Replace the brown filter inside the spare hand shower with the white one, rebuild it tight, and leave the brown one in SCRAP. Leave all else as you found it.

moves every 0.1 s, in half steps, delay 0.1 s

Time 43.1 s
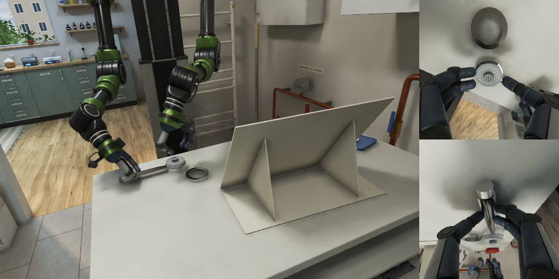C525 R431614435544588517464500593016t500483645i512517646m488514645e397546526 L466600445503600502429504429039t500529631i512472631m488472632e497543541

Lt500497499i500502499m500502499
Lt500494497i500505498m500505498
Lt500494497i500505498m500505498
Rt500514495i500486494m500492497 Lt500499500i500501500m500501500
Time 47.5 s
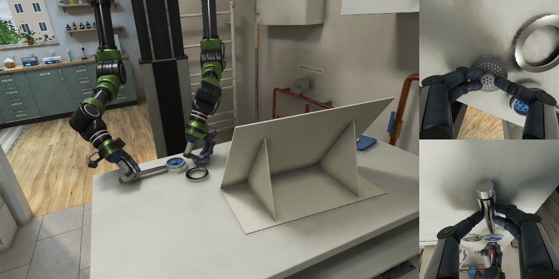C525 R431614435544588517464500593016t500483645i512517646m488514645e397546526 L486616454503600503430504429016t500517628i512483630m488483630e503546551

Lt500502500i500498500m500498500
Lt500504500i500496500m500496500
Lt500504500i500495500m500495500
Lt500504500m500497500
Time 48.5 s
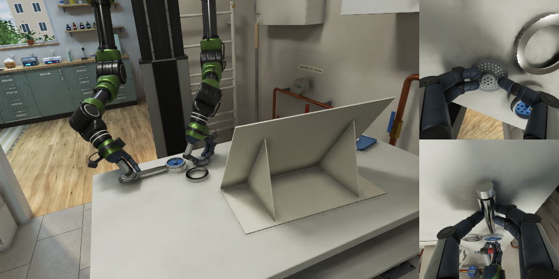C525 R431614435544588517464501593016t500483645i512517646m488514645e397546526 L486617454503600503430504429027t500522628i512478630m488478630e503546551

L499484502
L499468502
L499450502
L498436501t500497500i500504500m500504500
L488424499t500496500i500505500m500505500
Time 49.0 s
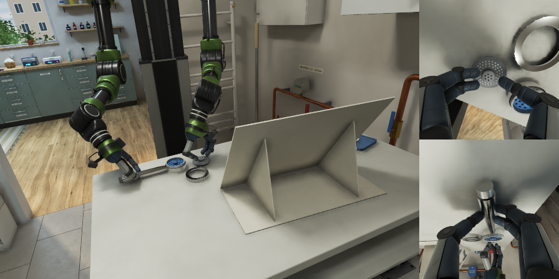C525 R431614435544588517464500593016t500483645i512517646m488514645e397546526 L486614454503600503430504429028t500523629i512478630m488478630e503546551

L474420495t500496500i500505500
L454438487502502501500t500499500i500501500m500501500
L435462481502504501500t500497499i500502499m500502499
L414484474t500499500i500501500m500501500
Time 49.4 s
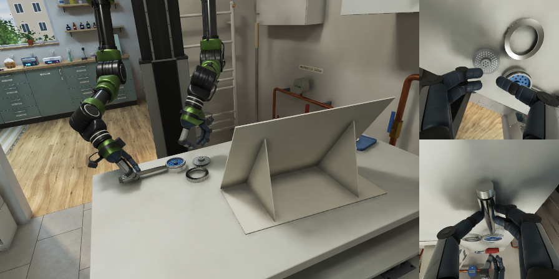C525 R431614435544588517464501593016t500483645i512517646m488514645e397546526 L481601453503600503430504429020t500519629i512482630m488482630e502546549

L402494472501504498500t500497499i500502499m500502499
L411500475t500500501i500501501m500501501
L432500483500502500500t500499500i500501500m500501500
L459500490t500501501i500499501m500499501
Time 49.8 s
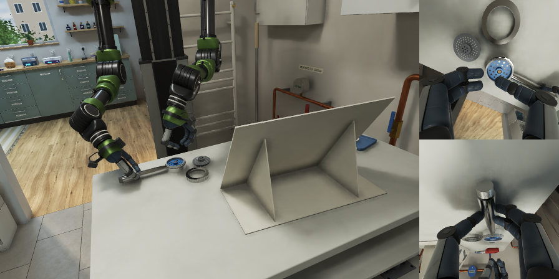C525 R431614435544588517464500593016t500483645i512517646m488514645e397546526 L469600449504600504429505430016t500517628i512484630m488484630e498544544

Rt500515494i500485494m500492498 Li500499500m500500501
Rt500517493i500483493m500491497
Rt500513495i500487494m500494498
hold
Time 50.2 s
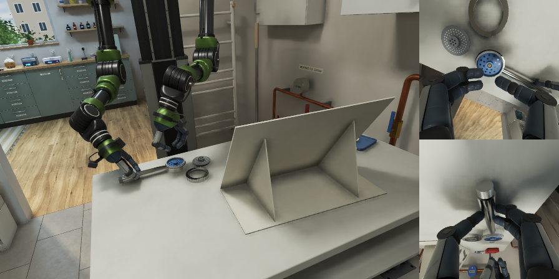C525 R431614435544588517464500593016t500483645i512517646m488514645e397546526 L464601447503600504428505430018t500518629i512483631m488483631e497543542

Li500501500m500500499
Ri500486495m500493498
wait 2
L501516502
L502534501
L501552502498502499500
L502558501
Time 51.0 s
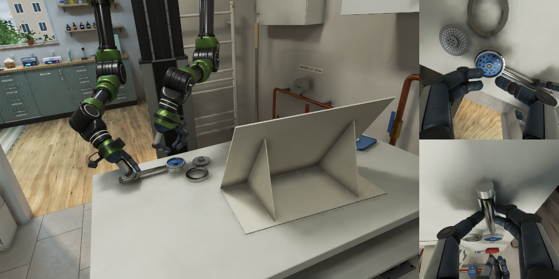C525 R431614435544588517464500593016t500483645i512517646m488514645e397546526 L463603448503600504428505431017t500518629i512484630m488484630e497543541

L501556502
L501548502
L501536502
L501524502
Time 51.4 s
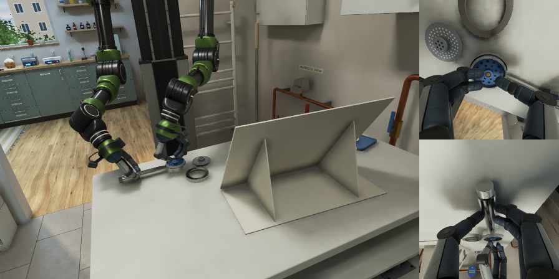C525 R431614435544588517464500593016t500483645i512517646m488514645e397546526 L464612447504600503428505431017t500518629i512484630m488484630e496543541

hold
hold
hold
Lt500495500i500504500m500504500
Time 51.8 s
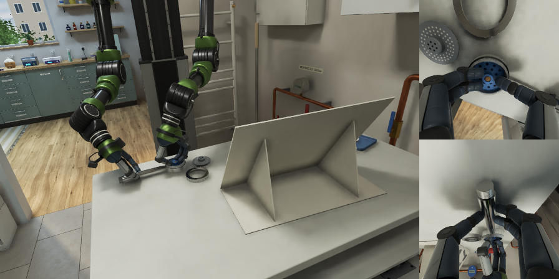C525 R431614435544588517464500593016t500483645i512517646m488514645e397546526 L464614447503600503428504431017t500518629i512484630m488484630e496543540

hold
Lt500495500i500504500m500504500
Lt500495500i500504501m500504501
Lt500501500i500501501m500499501
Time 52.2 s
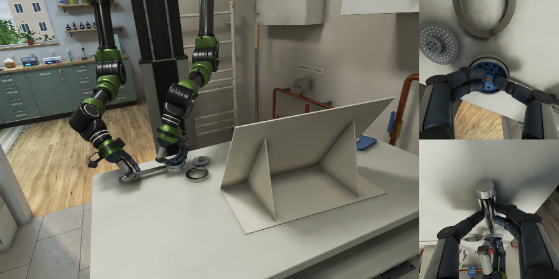C525 R431614435544588517464500593016t500483645i512518646m488514645e397546526 L464615447504600503428505431009t500513629i512488630m488487630e496543540

Lt500499499m500500499
Li500500499m500500499
Lt500498499i500501499m500501499
Lm500501500
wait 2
L499496502
L499486502
L499462502
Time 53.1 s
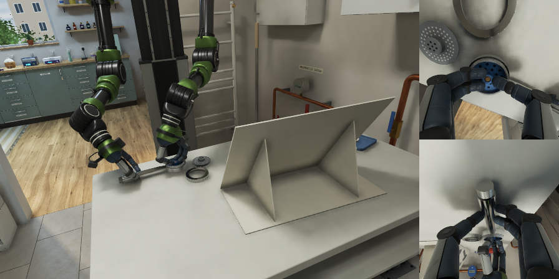C525 R431614435544588517464500593016t500483645i512518646m488514645e397546526 L464614447504600503428505431008t500513629i512488630m488487630e496543540

L500440500
L497426482
L491426460500498500500
L481444428
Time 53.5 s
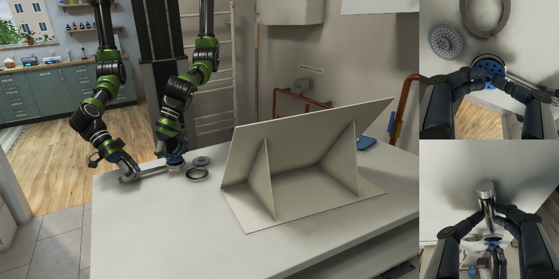C525 R431614435544588517464500593016t500483645i512518646m488514645e397546526 L463607447503600503428504431008t500513629i512488630m488487630e496543541

L475468406502498501500
L471494396502498501500
L473514399
Rt500514495i500485494m500492497 L481546428500498500500
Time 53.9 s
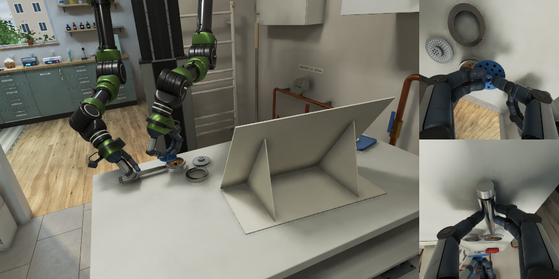C525 R431614435544588517464500593016t500483645i512518646m488514645e397546526 L460601433503600504428505430008t500513629i512488630m488487630e493537527

Rt500516493i500483493m500490496 L489574457
Rt500518492i500482492m500489496 L494586484
Ri500481492m500488496 L499580496
Rt500513495i500485494m500492497 L501558502
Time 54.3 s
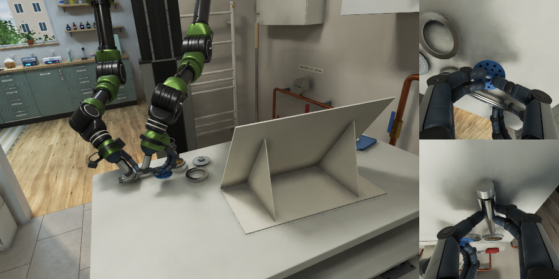C525 R431614435544588517464500593015t500483645i512517646m488514645e397546527 L457611423503600505429506430008t500513629i512488630m488487630e489527513

Rt500512496m500493498 L501536504t500499500
Lt500499500i500501500
Ri500486494 Lt500501500i500499500m500499500
Lt500502500i500498500m500498500
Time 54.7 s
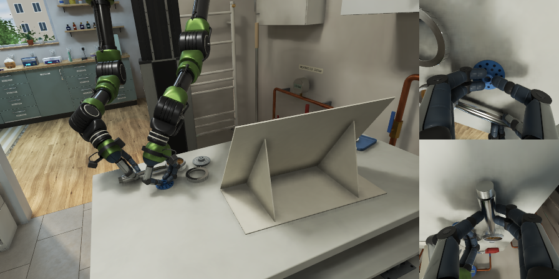C525 R431614435544588517464500593016t500483645i512517646m488514645e397546527 L457618423503600504429505430008t500513629i512488631m488487630e488523509

Lt500504500i500496500m500496500
hold
Lm500498500
Lt500502500
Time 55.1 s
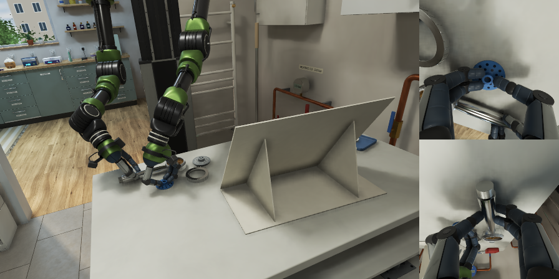C525 R431614435544588517464500593016t500483645i512517646m488514645e397546527 L457619423503600504429505430014t500515629i512485631m488484630e488523509

hold
hold
Lt500501501
Lt500501501
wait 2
L501484502
L501470502
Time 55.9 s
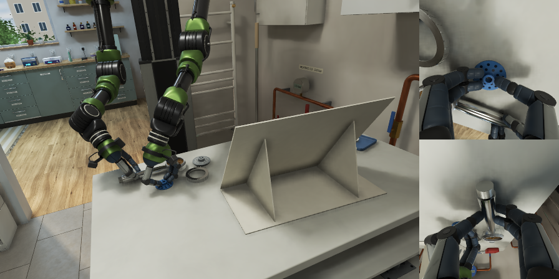C525 R431614435544588517464500593016t500483645i512517646m488514645e397546527 L457619423503600504429505430016t500517629i512484631m488483631e488524509

L501452502
Rt500515494i500485494m500491497 L501442502
Rt500513495m500492498 L503430503
Ri500486495m500493498 L501426502
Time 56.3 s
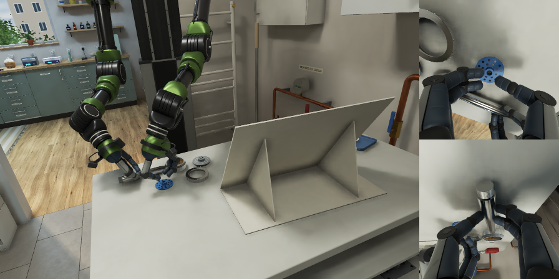C525 R431614435544588517464500593016t500483645i512517646m488514645e397546527 L457610423503600503429505430017t500517629i512484631m488483631e489528514

L501432504
L501442502
L501462504
L501480502
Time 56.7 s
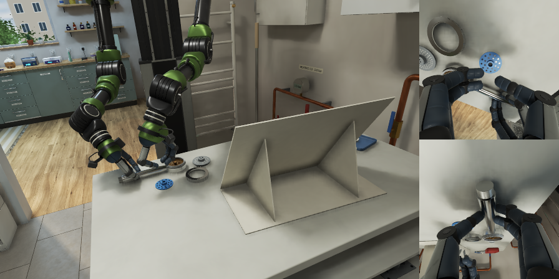C525 R431614435544588517464500593016t500483645i512517646m488514645e397546527 L457601423503600503429505430017t500517629i512484631m488483631e490530516

hold
hold
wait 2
Lt500507506i500493506m500494506
Lt500525516i500476516m500476516
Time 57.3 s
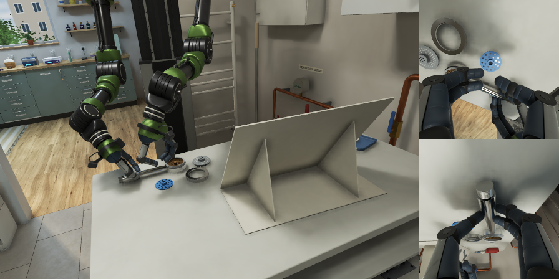C525 R431614435544588517464500593016t500483645i512518646m488514645e397546527 L457600423503600504429505430017t500518630i512483631m488483631e490530517

Lt500545517i500456517m500456517
Lt500545509i500452508m500452508
Lm500467500
Lt500514498i500484497m500484497
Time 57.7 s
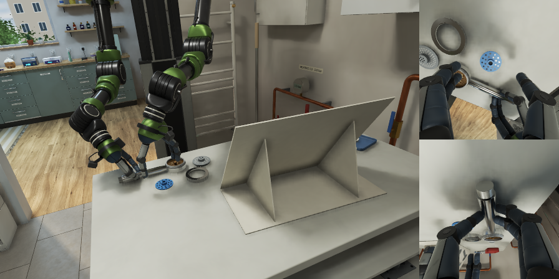C525 R431614435544588517464500593016t500483645i512518646m488514645e397546527 L457600423503600504429505430118t500568647i512432648m488432648e490530517

Lt500508499m500494499
Lt500504499
L503498505t500497499i500504500m500505500
L505498518t500488499i500512500m500512500
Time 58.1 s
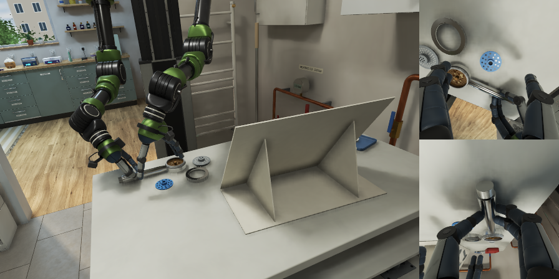C525 R431614435544588517464500593016t500483645i512517646m488514645e397546527 L457600423503600504429505430126t500574646i512427646m488426647e490530517

L511498536i500512500m500511500
Rt500514495i500485494m500491497 L517500563498502501500t500489500i500511500m500510500
Rt500516493i500483493m500490496 L522502583t500488500i500511500m500511500
Rt500518492i500482492m500488495 L526502599498502501500t500488500i500511500m500511500
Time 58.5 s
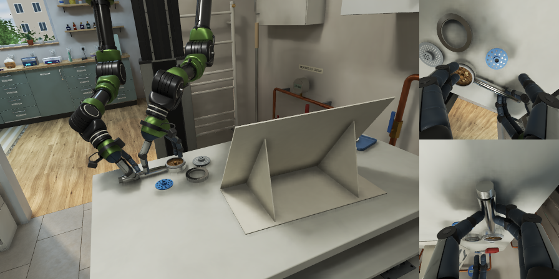C525 R431614435544588517464500593016t500483645i512517646m488514645e397546527 L459600429503600503429504430102t500560646i512442647m488440647e491534522

Rt500516493i500484493m500490496 L528500599t500489500i500511500m500510500
Rt500512496i500486495m500493498 L524502586499502502500t500488500i500511500m500511500
L519500566t500488500i500512500m500511500
L511500541t500488500i500512500m500511500
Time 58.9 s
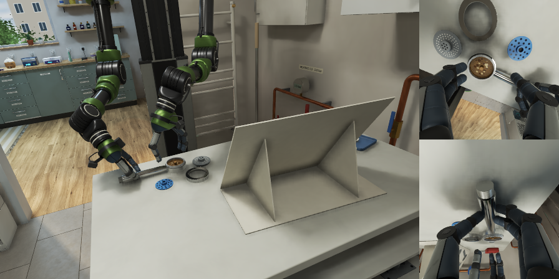C525 R431614435544588517464500593016t500483645i512517646m488514645e397546526 L462600444502600502428503431073t500545646i512455647m488454647e496542538

L505500520500500500500t500488500i500512500m500511500
Lt500488500i500512500m500512500
Lt500488500i500512500m500512500
Rt500514495i500485494m500491497 Lt500488500i500513500m500513500
